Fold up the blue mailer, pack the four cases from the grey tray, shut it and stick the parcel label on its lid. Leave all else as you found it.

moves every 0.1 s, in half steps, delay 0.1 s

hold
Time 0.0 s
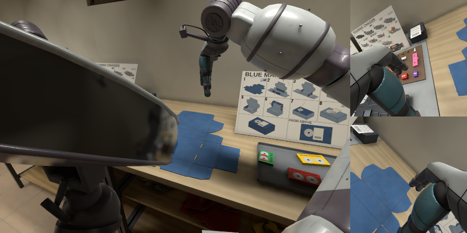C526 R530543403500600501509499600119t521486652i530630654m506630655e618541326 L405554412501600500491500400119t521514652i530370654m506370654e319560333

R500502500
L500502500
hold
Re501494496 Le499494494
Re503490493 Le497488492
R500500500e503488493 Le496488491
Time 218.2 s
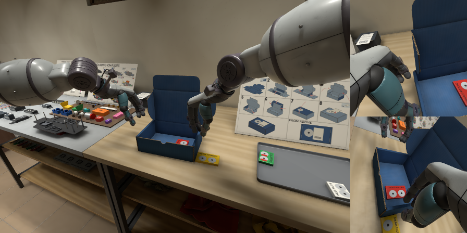C526 R522576379500600499446500584015t521540653i530576655m506576654e595478271 L459576407538592489479497402064t521484653i530399655m506399655e319532361

R512498488500534498500t500497500i500503500m500503500e506508479
R512498488502534500500t501500500i500501500m500501500e508514474
R512500486502532500500t500497500i500504500m500503500
R514500485500532500500t500499500i501500500m501500500
R514498489500534500500t500496500i500503500m500503500
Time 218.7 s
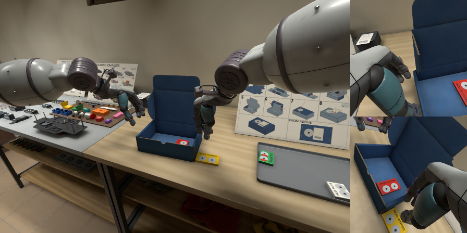C526 R525576376500600500477500597022t521537653i530580655m506579654e597482263 L459576407538592489479497402064t521484653i530399655m506399655e319532361

R512500488500534498500t500499500i500499500m500501500
R514498487500532498500t500497500i500503500m500504500
R514498487500532500500t500500499i500501500m500501500
R514498485500532500500t500497500i500504500m500503500e501506494
R512500486500532498500t500499500i500501500m499500500e500506500
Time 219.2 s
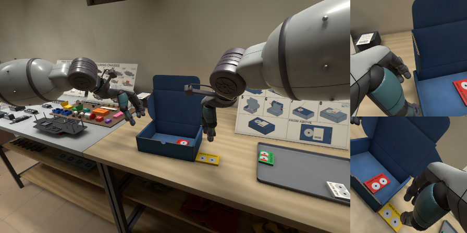C526 R529575373499600500505500600027t521534653i530581655m506582654e598486260 L459576407538592489479497402064t521484653i530399655m506399655e319532361

R512498488500532498500t500496500i500504500m500503500e498506502
R512500488500532498500t500493500i500506500m500506500e499508504
R509498492500524498500t500491500i500509500m500509500
R503502495t500489500i500510500m500511500
Rt500489500i500511500m500511500
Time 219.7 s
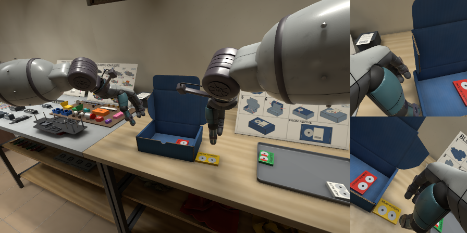C526 R532575369500600500533500594044t521526653i530590655m506590654e598488260 L459576407538592489479497402064t521484653i530399655m506399655e319532361

Rt500489500i500511500m500511500
Rt500491500i500509500m500508500
Ri500505500m500505500
hold
R500500498
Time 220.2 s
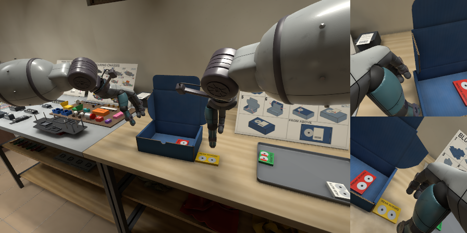C526 R532575369500600500533500594071t521513653i530604655m506603654e598488260 L459576407538592489479497402064t521484653i530399655m506399655e319532361

hold
hold
hold
R495522505
R490544512
R487568519502500500500e488534535
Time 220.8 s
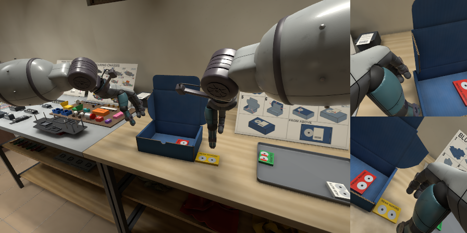C526 R532576369500600500533500595072t521512653i530604655m506604654e597488261 L459576407538592489479497402064t521484653i530399655m506399655e319532361

R486578525e485540539
R485576521e484540535
R488560514502500500500e486536527
R493544507e491526516
R496538503e494522509
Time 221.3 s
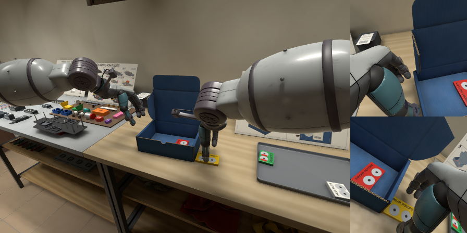C526 R528596375500600501533499594072t521512653i530604655m506604654e594499270 L459576407538592489479497402064t521484653i530399655m506399655e319532361

R500532502e494518503
R500532500e494518503
R500520498e496512503
R500508498e500504500
Rt501500500
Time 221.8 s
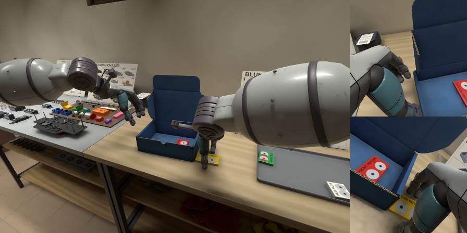C526 R528602375500600501533499594072t521512653i530604655m506604654e593502271 L459576407538592489479497402064t521484653i530399655m506399655e319532361

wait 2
R500504500
R500502500t501503500i500498500m500498500
Rt501506500i500495500m500495500
hold
Rt500505500i500495500m500495500
Rt500505500i500495500m500495500
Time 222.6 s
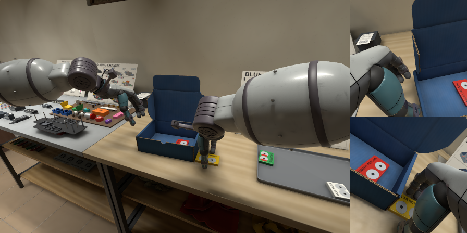C526 R528602375500600501533499594065t521515653i530601655m506600654e593502271 L459576407538592489479497402064t521484653i530399655m506399655e319532361

Ri500495500m500495500
Rt500504500i500495500m500495500
Rt500504500i500495500m500495500
Rt500504500i500495500m500495500
Rt500504500i500495500m500495500
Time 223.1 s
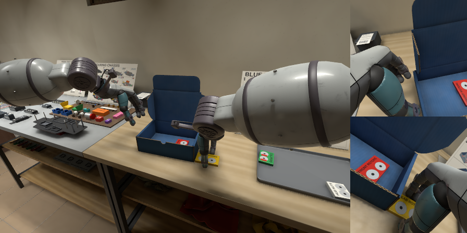C526 R528602375500600501533499594053t521519653i530594655m506591654e593502271 L459576407538592489479497402064t521484653i530399655m506399655e319532361

Rt500505500i500494500m500495500
Rt501500500i500494500m501500500
Ri500494500m500501500
Rt500501500i500499500m500499500
Rt500506499i500497499m500497499
Rt500507499
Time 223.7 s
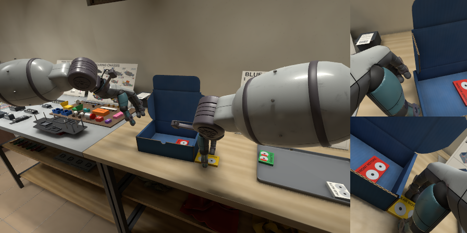C526 R528602375500600502533498594050t522519653i530589655m506590655e593502271 L459576407538592489479497402064t521484653i530399655m506399655e319532361

R500504498
R500508498t500506500m500498500
R500514498i500496500
R500520498
R502520498
R504506497
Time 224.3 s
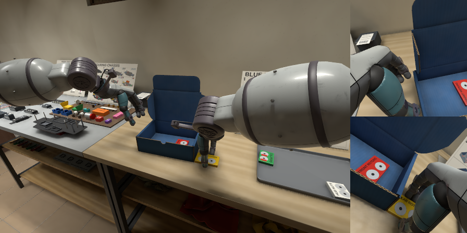C526 R528602375500600501533499594048t521520653i530589655m506589655e593502271 L459576407538592489479497402064t521484653i530399655m506399655e319532361

R506486497
R508464497e506476491
R508444499e508464490
R504432497e508462490
R500432498e508464488
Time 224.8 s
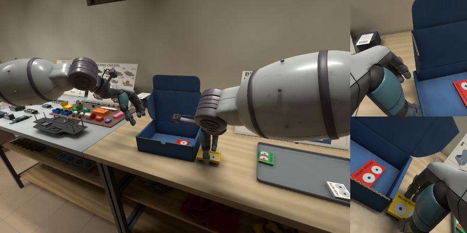C526 R530594374500600501533499594048t521520653i530589655m506589655e595497268 L459576407538592489479497402064t521484653i530399655m506399655e319532361

R499440504500492500500e508466488
R499462506500482500500
R499484504498472500500
R499484506498464500500
R497486507498462500500
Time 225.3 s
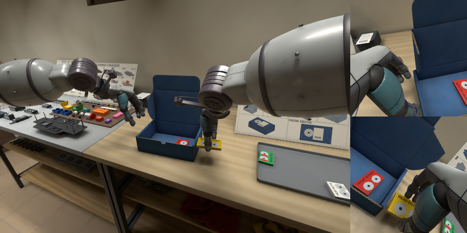C526 R529582375501600501518499598048t521520653i530589655m506589655e596489265 L459576407538592489479497402064t521484653i530399655m506399655e319532361

R495492505498462502500e503472493
R493490505498464502500e502470498
R495490507500464502500e500470502
R493494507498462502500
R494494509498462500500
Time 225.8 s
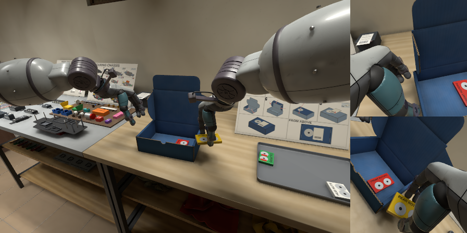C526 R527580377500600500483500599048t521520653i530589655m506589655e597482265 L459576407538592489479497402064t521484653i530399655m506399655e319532361

R492490512500464500500
R488494510500464502500
R484494511498464502500
R480494516498462500500e485468541
R473494521500462500500e483480544
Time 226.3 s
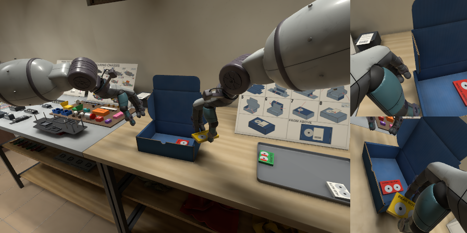C526 R524578380500600500451500587048t521520653i530589655m506589655e594474273 L459576407538592489479497402064t521484653i530399655m506399655e319532361

R469498522500464500500e485500541
R467500522500464500500e486518537
R467500522500462500500e484530537
R467498522500462500500e484532537
R465500522498462500500e483534540
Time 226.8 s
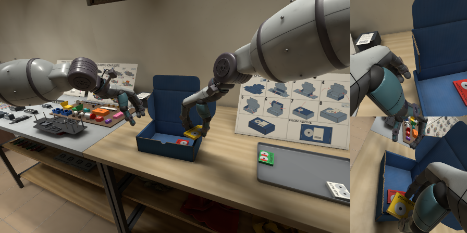C526 R516577386500600500424500565048t521520653i530589655m506589655e590478283 L459576407538592489479497402064t521484653i530399655m506399655e319531361

R467504522498462500500e481536542
R468500524500462502500e477532543
R469508522500466502500
R471518521500472500500
R474540525500484500500
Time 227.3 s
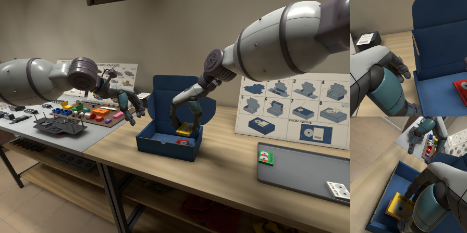C526 R507578391500600500407500537048t521520653i530589655m506589655e584487294 L459576407538592489479497402064t521484653i530399655m506399655e319532361

R474558527
R480562524500500502500e477536529
R487552517e483528519
R495542509e490524510
R496536503e493522505
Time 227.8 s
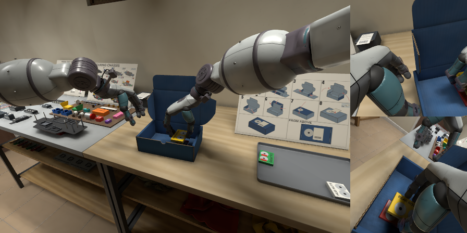C526 R502590397499600500405499532048t521520653i530589655m506589655e579495301 L459576407538592489479497402064t521484653i530399655m506399655e319532361

R500530500e494516501
R500528500502500500500e496514501
R500520500
hold
hold
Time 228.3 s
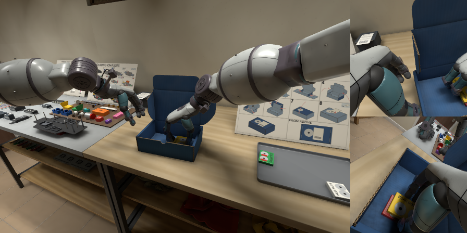C526 R501598397499600500405499533048t521520653i530589655m506589655e577499302 L459576407538592489479497402064t521484653i530399655m506399655e319532361

hold
Rt500504499i500498499
Rt500501500i500499500m500499500
Rt500499500i500501500m500501500
hold
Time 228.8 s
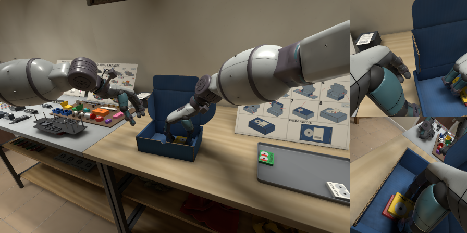C526 R501598397499600500405499533049t521519653i530590655m506589655e577499302 L459576407538592489479497402064t521484653i530399655m506399655e319532361

Rt500499500i500501500m500501500
Ri500501500m500501500
Rt500497500i500503500m500503500
Rt500494500i500508500m500509500
Ri500509500m500509500
Rt500498500
Rt500501500
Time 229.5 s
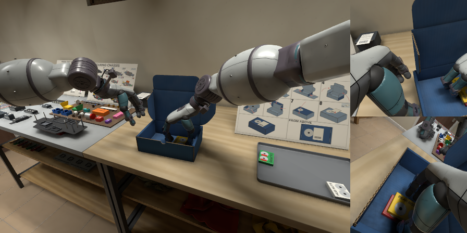C526 R501598397499600500405499533065t521513653i530599655m506599655e577499302 L459576407538592489479497402064t521484653i530399655m506399655e319532361

Rt500502500
R500496500
R502472498
R505442495t500499500i500501500m500502500
R515418481e524448475
R527412467500500498500i500502500e532440462
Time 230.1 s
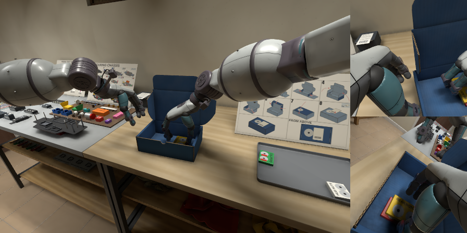C526 R502592397499600501405499533065t521515653i530600655m506600655e579496300 L459576407538592489479497402064t521484653i530399655m506399655e319532361

R549426457t500498500i500503500m500502500e539452444
R573452454498502498500i500502500e541472434
R592476455t500497500i499503500m500503500e538488428
R600488460498502500500t500498500i499501500m500501500e534496429
R603494461498504502500t500497500i500503500m500503500e530500430
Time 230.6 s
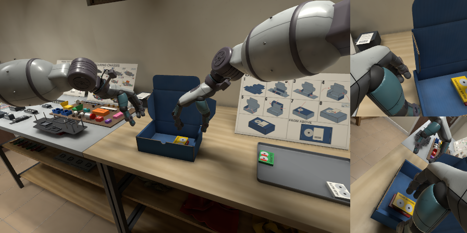C526 R517576386501600501406500533070t521513653i530604655m506604655e589486285 L459576407538592489479497402064t521484653i530399655m506399655e319532361

R600498460i500501500m500502500e527502434
R588494468498504500500t500497500i500503500m500503500e521500446
R573496475500506498500e515498457
R554500482500518498500m500502500e513494459
R539500489500530500500t501498500i500501500e513490457
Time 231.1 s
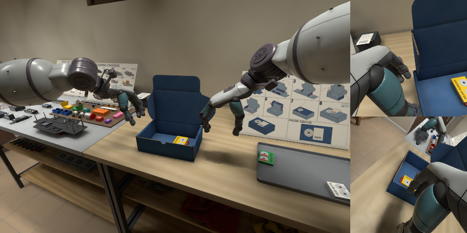C526 R543575377500600501408500538078t521509653i530607655m506607655e596485266 L459576407538592489479497402064t521484653i530399655m506399655e319532361

R531500490498536500500
R531498490500538498500i500501500m500501500
R531498490500538500500t500499500
R533500490500538500500i500501500m500501500
R533500490500538500500e508480464
